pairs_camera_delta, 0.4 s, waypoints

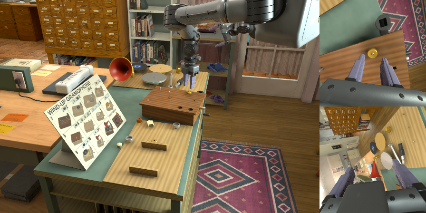R 333 -420 1683, -63 12 77, 40 90 19, 94. L 165 -122 1560, 1 88 48, 65 36 -67, 38. Base. Camera 798, -1 -87 -49

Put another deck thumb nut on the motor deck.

R: position x=+0 y=+1 z=+0 | L: position x=-71 y=+77 z=-108 rotation rx=+0.1 ry=-14.7 rz=-8.0 grip=+6 | base forward=+0 left=+0 turn_left=+0.0
